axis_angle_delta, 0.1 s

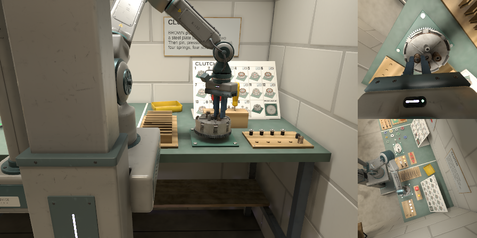R 320 -343 886, 0 0 -100, 70 71 0, 17. Base. Camera -573 -177 1155, 95 -2 -31, -1 -100 1

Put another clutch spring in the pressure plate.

position: 0.0 0.0 -0.1; gripper: 2.7
base: 0.0 0.0 0.0
